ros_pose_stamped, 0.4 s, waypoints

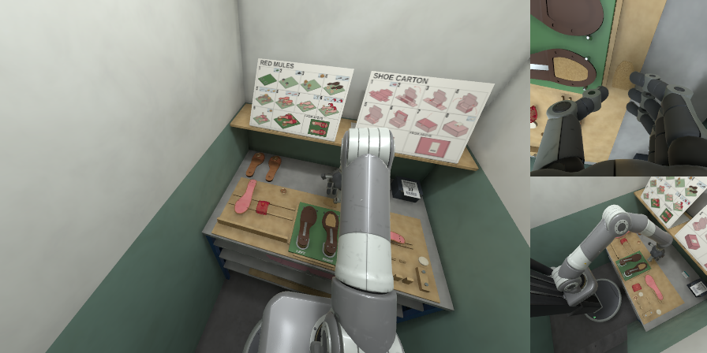R 691 -95 892, -1 0 -100, 100 3 -1, 33, tips 0 -30 175, 30 26 178, 0 27 178, -30 26 178. Base. Camera 19 169 1710, 67 10 -73, 15 -99 0
pose: {position: {x: 0.6912, y: -0.0947, z: 0.8925}, orientation: {x: -0.695, y: -0.719, z: 0.003, w: 0.004}}
gripper: {position: 0.0333}
thumb: {thumb_x: 0.0000, thumb_y: -0.0296, thumb_z: 0.1753}
index: {index_x: 0.0303, index_y: 0.0264, index_z: 0.1780}
middle: {middle_x: 0.0000, middle_y: 0.0270, middle_z: 0.1778}
ring: {ring_x: -0.0303, ring_y: 0.0264, ring_z: 0.1779}
base: {forward: 0.0000, left: 0.0000, turn_left: 0.000}

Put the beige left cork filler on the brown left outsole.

pose: {position: {x: 0.7058, y: -0.0970, z: 0.8719}, orientation: {x: -0.758, y: -0.653, z: 0.001, w: 0.003}}
thumb: {thumb_x: 0.0000, thumb_y: -0.0300, thumb_z: 0.1753}
index: {index_x: 0.0303, index_y: 0.0265, index_z: 0.1777}
middle: {middle_x: 0.0000, middle_y: 0.0268, middle_z: 0.1778}
ring: {ring_x: -0.0303, ring_y: 0.0263, ring_z: 0.1778}
